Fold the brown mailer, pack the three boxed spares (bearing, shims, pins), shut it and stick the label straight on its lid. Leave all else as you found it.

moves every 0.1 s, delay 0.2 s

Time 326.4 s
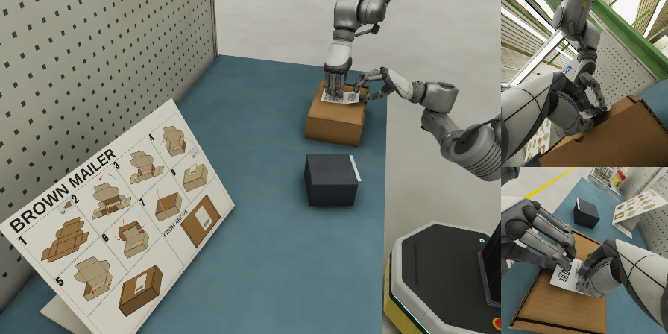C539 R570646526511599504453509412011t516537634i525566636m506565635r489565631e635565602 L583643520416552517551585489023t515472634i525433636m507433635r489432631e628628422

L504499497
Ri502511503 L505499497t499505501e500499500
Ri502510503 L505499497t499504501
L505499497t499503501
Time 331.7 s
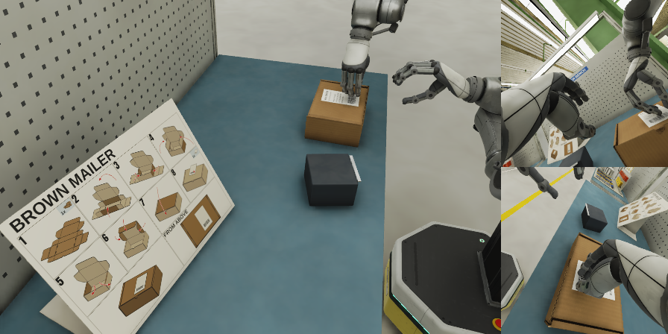C539 R583644525512599504453510412011t516537634i525565636m507566636r489565632e641564608 L600621482417553517551585489053t513484634i525415636m507415636r489414631e632620387

R501508501
Ri500501500
R502506502
R502504502m500504503
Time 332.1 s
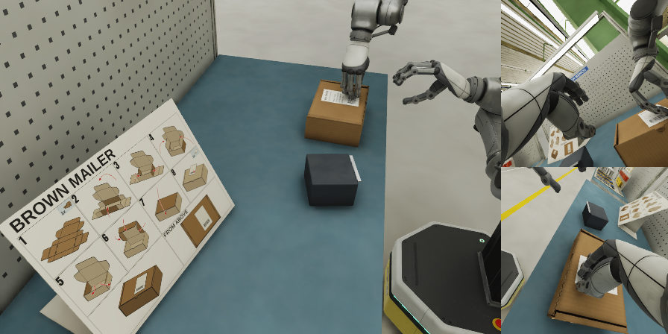C539 R583647527512599504454509412008t516537634i524562635m507562634r489565631e643565609 L600621482416552517551585489053t513484634i525415636m507415636r489414631e632620387

R500498503i501503501
R497492504m500505503
R490490506
R484491506i500499500
R483497506m500499499
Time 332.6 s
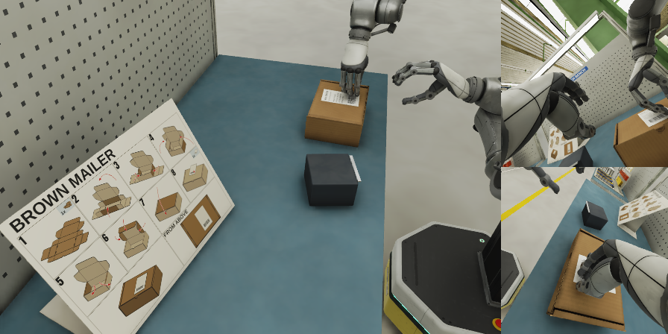C539 R582645528512599504454510412011t516537634i525565636m507565636r489565631e642564610 L600621482417553516552585489053t513484634i525415636m507415636r489414631e632620387

R485502506m500498499
R490508504
R496510502
R500508501
